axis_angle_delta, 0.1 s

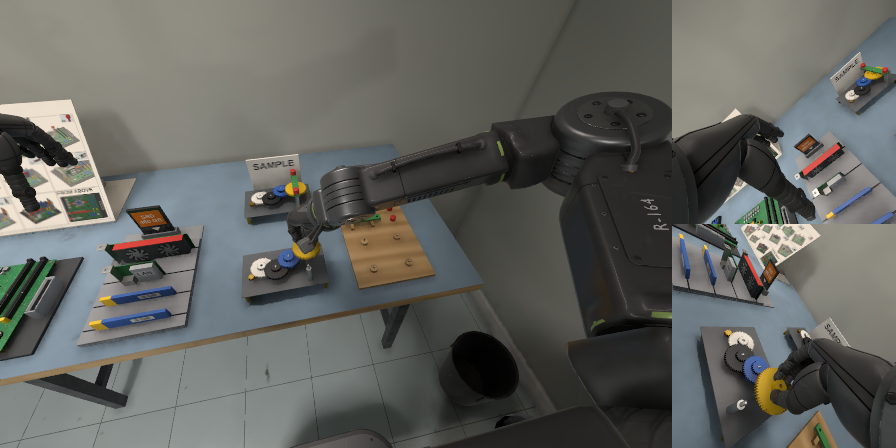R 477 -26 105, 0 0 -100, 83 56 0, 10, tips 12 28 104, 19 49 105, 4 51 105, -8 36 47, -18 34 44. L 500 306 302, 0 0 -100, -100 0 0, 81, tips 13 10 103, 18 -89 104, 3 -90 105, -11 -90 102, -24 -88 86. Base. Head -12 47. Camera 131 -15 531, 66 -14 -73, -21 -98 0

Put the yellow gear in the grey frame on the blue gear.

right position: 0.0 0.1 -0.1; rotation: 1.00 -0.04 -0.04 0.1; gripper: 0.0; thumb: 0.1 1.2 -0.4; index: -0.1 -0.6 -0.2; middle: 0.0 -0.7 -0.2; ring: 0.0 -0.1 0.0; little: 0.1 -0.1 0.1
left rotation: 0.58 -0.81 0.02 0.1
base: 0.0 0.0 0.0
head: 0.1 -0.1
